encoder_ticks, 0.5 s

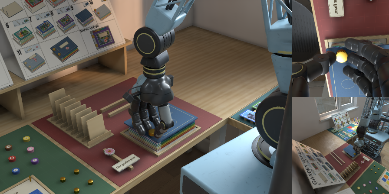R joints -11 10 6 143 -2 27 19, 418 107 72, 0 0 -100, 100 -1 0, 20, tips 0 -20 175, 30 16 176, 0 23 178, -30 17 177. Torso joints 360. Camera -335 735 747, 68 -54 -50, -62 -78 0
1920,2163,2113,3680,2023,2351,2268,20,0,-20,175,30,16,176,0,23,178,-30,17,177,360

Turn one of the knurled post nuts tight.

1829,2163,2015,3679,2065,2351,2768,5,0,-14,173,30,16,176,0,15,176,-30,17,177,360
